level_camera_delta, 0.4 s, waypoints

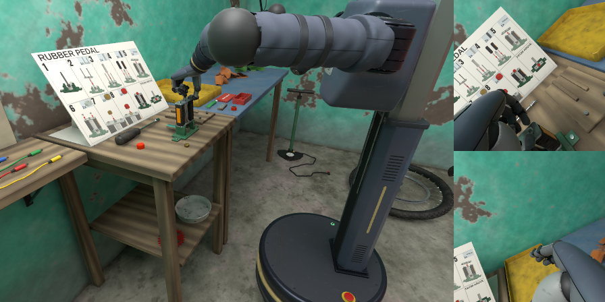R -6 101 1181, -74 57 -36, -48 -7 88, 96, tips 15 -12 123, 21 106 124, 4 106 125, -13 107 122, -28 104 102. L -126 275 868, -7 100 5, 82 9 -57, 5, tips 17 -33 106, 18 -62 108, 6 -43 74, -10 -40 66, -22 -39 60. Base. Camera 1190, 1 48 88, 100 -3 0

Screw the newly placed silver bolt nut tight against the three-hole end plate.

R499500500 L500501500500500500496t501500500i501509500m500500500r500500500l500500500 B500500500
